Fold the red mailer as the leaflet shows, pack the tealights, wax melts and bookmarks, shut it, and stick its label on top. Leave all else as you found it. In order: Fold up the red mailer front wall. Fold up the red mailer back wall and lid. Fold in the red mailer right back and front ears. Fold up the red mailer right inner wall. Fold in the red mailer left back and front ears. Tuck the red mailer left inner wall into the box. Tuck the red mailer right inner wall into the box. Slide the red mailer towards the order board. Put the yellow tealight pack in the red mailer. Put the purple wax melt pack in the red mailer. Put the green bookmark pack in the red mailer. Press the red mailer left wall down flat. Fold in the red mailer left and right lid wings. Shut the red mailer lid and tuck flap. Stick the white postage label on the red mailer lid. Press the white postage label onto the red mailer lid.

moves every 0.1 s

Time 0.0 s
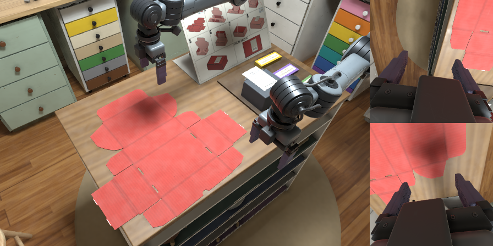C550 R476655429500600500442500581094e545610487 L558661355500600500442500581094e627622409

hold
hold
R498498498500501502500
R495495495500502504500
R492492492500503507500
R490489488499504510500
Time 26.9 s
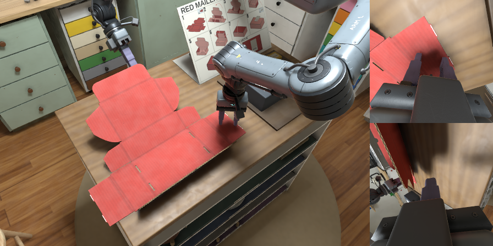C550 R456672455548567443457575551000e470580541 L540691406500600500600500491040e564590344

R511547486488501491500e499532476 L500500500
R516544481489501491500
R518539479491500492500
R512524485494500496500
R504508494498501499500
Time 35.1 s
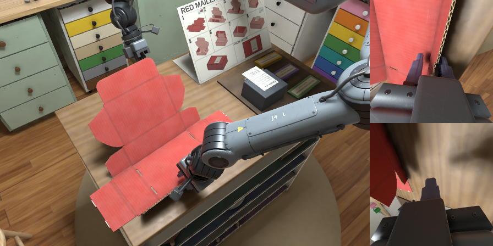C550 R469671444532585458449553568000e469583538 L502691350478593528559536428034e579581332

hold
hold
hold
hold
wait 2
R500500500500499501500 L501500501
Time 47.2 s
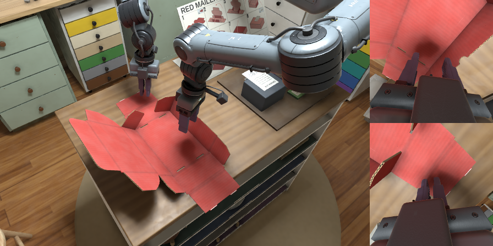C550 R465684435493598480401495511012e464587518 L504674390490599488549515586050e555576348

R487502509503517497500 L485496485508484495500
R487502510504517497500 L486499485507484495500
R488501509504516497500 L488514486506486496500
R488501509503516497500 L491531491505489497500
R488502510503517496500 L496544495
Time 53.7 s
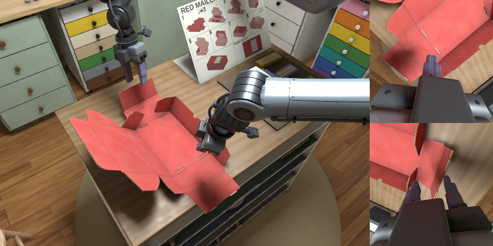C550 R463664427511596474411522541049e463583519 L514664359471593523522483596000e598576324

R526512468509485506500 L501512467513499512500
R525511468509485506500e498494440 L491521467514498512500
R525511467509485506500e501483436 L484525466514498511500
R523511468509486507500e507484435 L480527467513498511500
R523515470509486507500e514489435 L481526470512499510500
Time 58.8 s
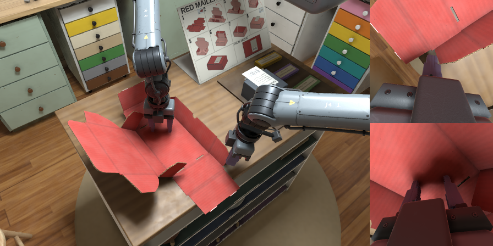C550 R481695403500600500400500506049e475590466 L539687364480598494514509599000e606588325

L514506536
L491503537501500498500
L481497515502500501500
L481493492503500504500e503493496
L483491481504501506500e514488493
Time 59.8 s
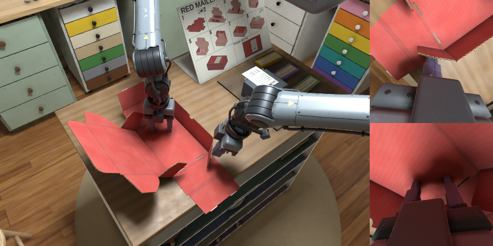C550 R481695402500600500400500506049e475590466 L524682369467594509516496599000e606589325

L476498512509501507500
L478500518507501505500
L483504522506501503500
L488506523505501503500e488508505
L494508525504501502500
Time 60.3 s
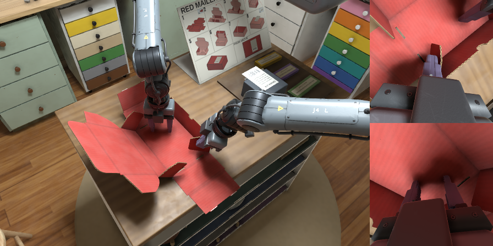C550 R481695402500600500400500506049e475590466 L513683378459589521518485597000e602593328

L498508522503500500500
L502501499500500499500
L506492475496499498500
L516490464492499496500
L523494467491498493512
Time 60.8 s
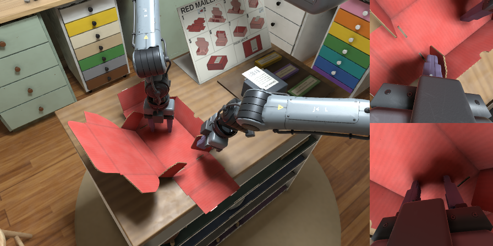C550 R481695402500600500400500506049e475590466 L515682375461591518518488598000e603591327

L520499470494493492500
L512502473498487492500e500492497
L510504473500485492500
L508503475500486492500
L506502485500491495500
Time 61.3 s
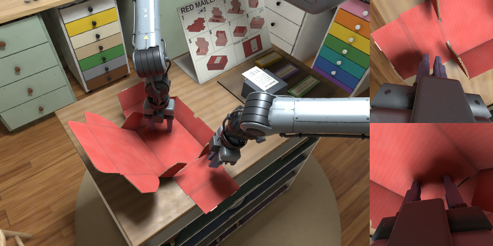C550 R481695402500600500400500506049e475590466 L523683359473596507495492600012e604587325

hold
hold
hold
L504503490500494497500
L508507480501488494500
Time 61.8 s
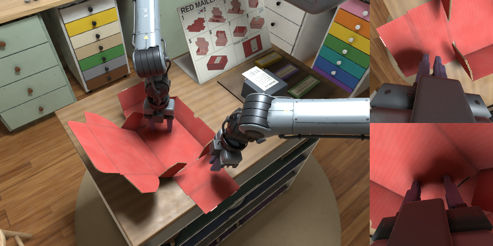C550 R481695402500600500400500506049e475590466 L524683357475597505488492599012e604587325

L510508476501486493500
L510508476500485492500
L509508476500485492500
L509508476500486493500
L509508477500486493500
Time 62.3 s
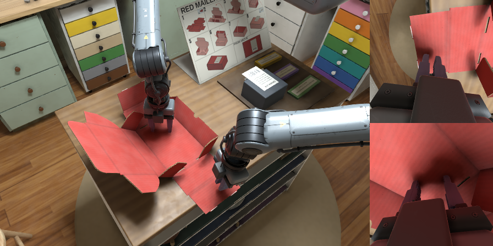C550 R481695402500600500400500506049e475590466 L529688343488599501461494592012e602588326

L509508477500486493500e490500502
L509507477500486493500e491499502
L509508478500486493500e492500502
L506514487
L502517496500497498500
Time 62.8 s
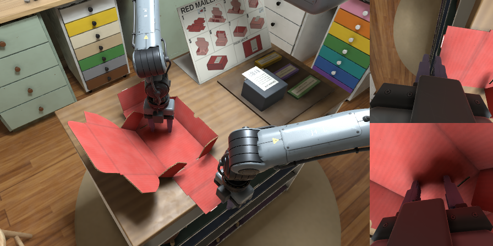C550 R481695402500600500400500506049e475590466 L532693332500600500440500580012e598589327

L498512504
L494504508
L495500507
L495499506
L496496506
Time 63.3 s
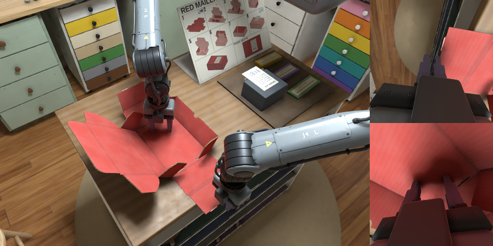C550 R481695402500600501400500506049e475590466 L532696333502600499439502579010e595591328

L495492506502501502500
L494486508504501504500
L492482510506501505500
L491481513506501505500
L489482514506500505500
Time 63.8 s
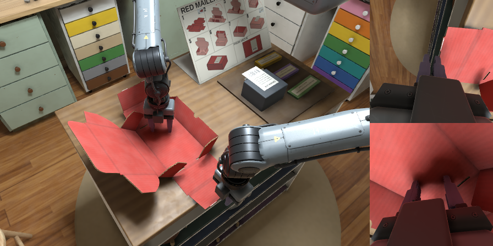C550 R481695402500600501400500506049e475590466 L531689335498600504440496580010e599588327

L488484516506500505500
L486486518506500505500
L485489520506500505500
L485494521506500505500
L490502516509500507500
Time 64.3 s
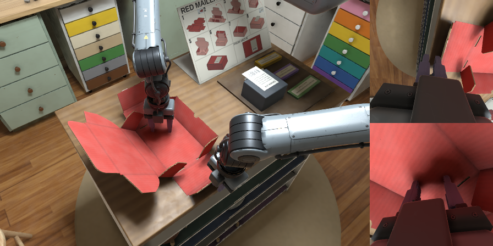C550 R481695402500600500400500506049e475590466 L525681342491599513441484579012e600587326

L493509511513500510500
L496514507515500512500
L496514506515500512500e517509501
L497514505515500511500
L496511506514500511521
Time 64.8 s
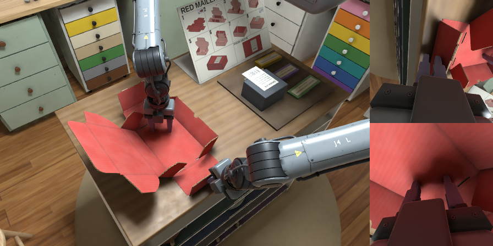C550 R481695402500600500400500506049e475590466 L522688346472588538447453570012e608592326

L494498507506499510500
L491483509498497509526
L486478513495497508500
L483480517495498507500
L481484520496498506500
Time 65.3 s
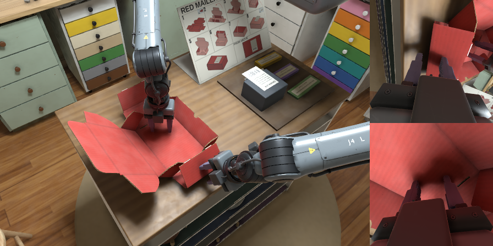C550 R481695402500600500400500506049e475590466 L516681352457582537453444569038e615593326

L481489522497498505500
L481495523497498504500
L483498520e488504502
L498500500
L515501478499499500500
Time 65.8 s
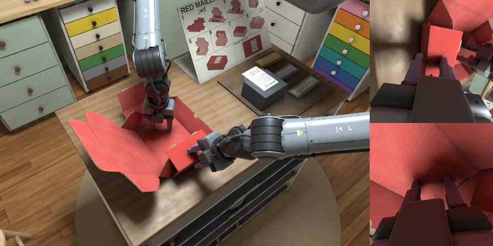C550 R481695402500600500400500506049e475590466 L509677361451581534455444570038e612594327

L525505467
R501505501500500500540 L526509467
R501486501500500500540 L525514468
R501464501500500500540 L522517472
R498449501500499500540 L512511484
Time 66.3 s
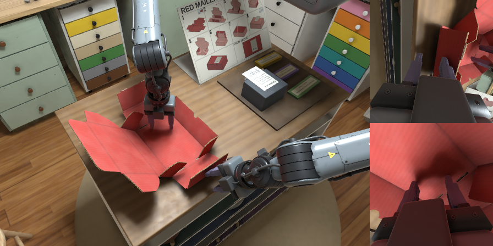C550 R482688403500600500400500506062e472586468 L522682344451581533455444570038e623592326

R497450502500496500532e488470508 L503503494
R494463505500491500500e490469506
R491478508500486500500e492473506
R490491509500483500500e494482507
R490497508500482500500 L500501500
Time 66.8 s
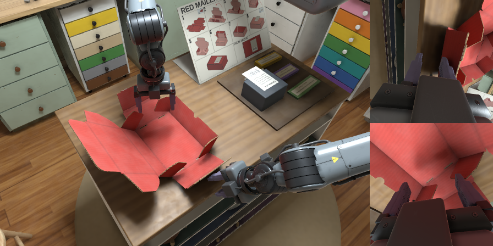C550 R478671405499600500401499486094e467572472 L523683342451581533455444570038e623592326

R490500509501482500500
R489500509501482500500
R489500508500482500500
R489499508500483500500
R489500509500483500500
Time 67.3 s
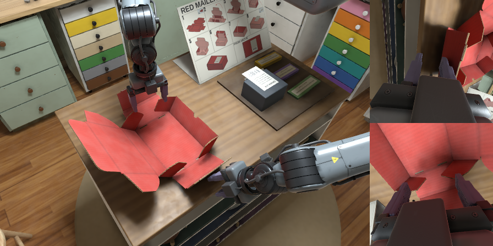C550 R472670410500600500411500454094e465569476 L523683342451581533455444570038e623592326

R490500508500483500500
R494500505500490500500
R498500502500497500500
hold
hold
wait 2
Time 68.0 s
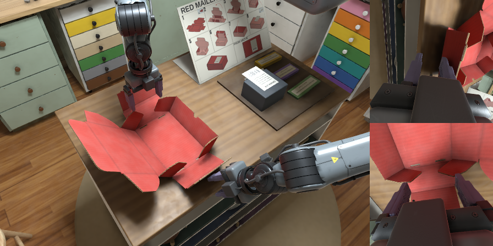C550 R469670413500600500420500440094e465568478 L523683342451581533455444570038e623592326

R501506500 L499500501
R501512500 L499500502
R500514501 L499501502
R499512500 L498501502e497497499
R500509501 L498501502
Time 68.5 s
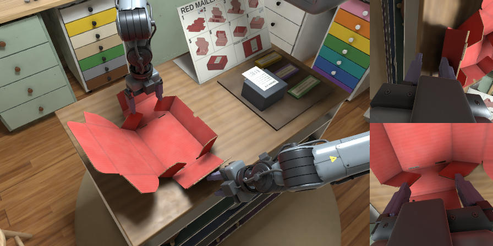C550 R469674412499600499420499440093e465570477 L522683343451581533455444570038e623592326

L499501502
R506509504 L500501503
R508510505 L499500503
R508510505 L499499503
R508511504502499497487 L498498505
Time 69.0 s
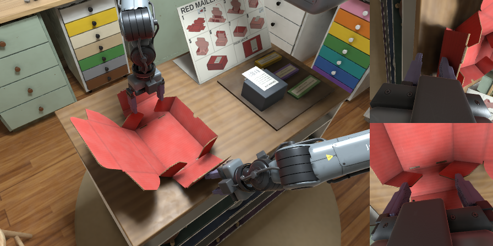C550 R471674413497600498420497440093e465570478 L521683344451581533455444570038e622592326

R506511502 L495494508
R505512501502499497474 L493491511
R505513501 L492491512
R504513500502500497472 L491492512
R503512500 L491494513
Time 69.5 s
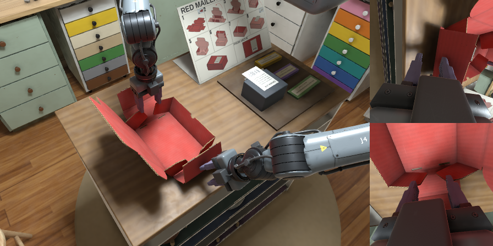C550 R472676413498600499420498440052e465572477 L517679350451581533455444570038e620592326

R503510500501500498488 L491495513
R502512499 L491497513
R502511499500500499490 L491498512
R502512500 L495499508
R502511500500500500490e502503496
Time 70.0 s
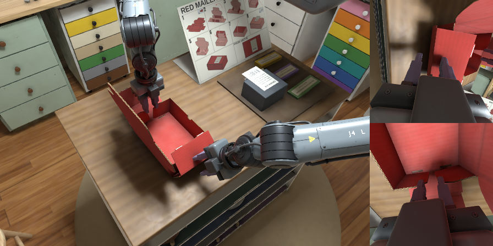C550 R472679413500600500420500440027e466573476 L512677356451581533455444570038e616593326

R502513500
R501511501
hold
hold
hold
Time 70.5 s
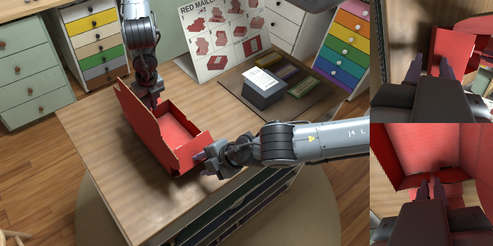C550 R473680412500600500420499440013e466573476 L512677356451581533455444570038e616593326

R502508502 L497501507
R502507503 L493501513
R502507503 L490502516
L491504516
L490503517
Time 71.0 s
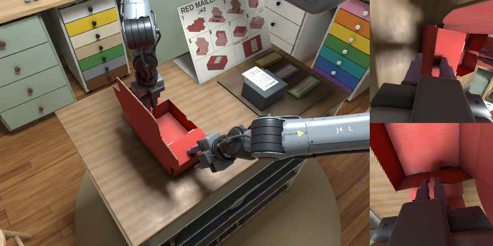C550 R473680412499600500420499440014e466573476 L508677362451581533455444570038e612595327

L491501517
L492501516498500499500
L493503514495499499500e487501502
L495507509490498499500
L497511503486496499500
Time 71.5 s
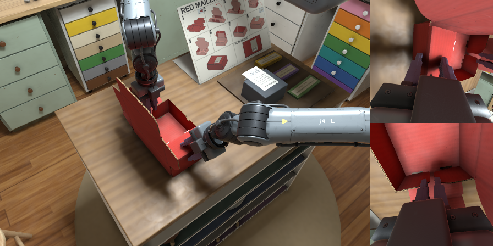C550 R473680412499600499420499440014e466573476 L503678368451584523453452574038e606597329

L498513501484496499500
L498515500483496499497
L498516499482495499506
L499516498482495499490
L500514497483495498500
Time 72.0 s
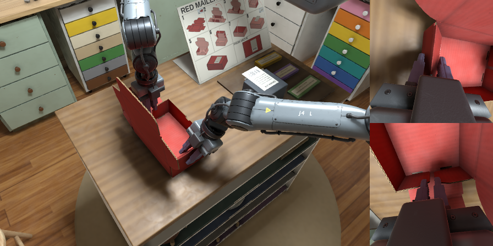C550 R473680412499600500420499440014e466573476 L502684367451587493446476581029e599601332

L500514498484496498490e481508509
L502514494484496498490
L501514494485496499490
L502511494490497499500
L503506496
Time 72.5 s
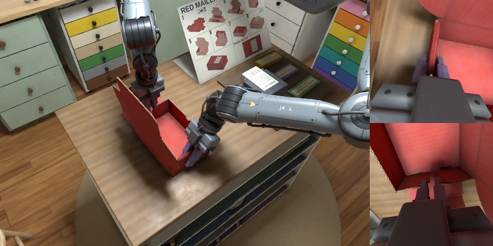C550 R473680412499600500420499440014e466573476 L502689365455583467440499580017e591605337

L503509497
L502513498499499500492
L502513498
L501512499500500499500
hold
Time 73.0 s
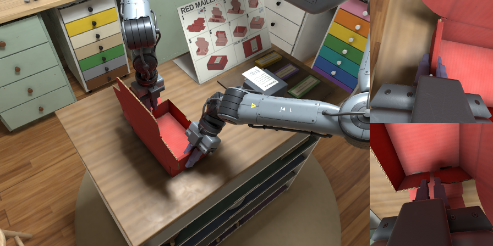C550 R473680412499600500420499440014e466573476 L503690364454582466440499580013e591605337

L502512500500500499497
L502515500
L502518500
L502518500
hold
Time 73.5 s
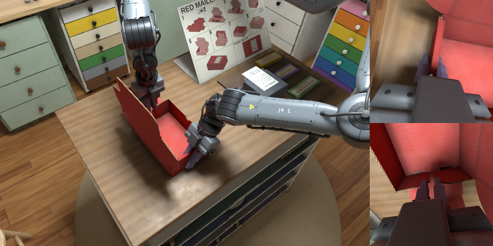C550 R473680412499600500420499440014e466573476 L503691364456583467440500580014e590606338

hold
hold
hold
R502493503 L501513500499500501520
R502480503500501499524
R500480504499507498500
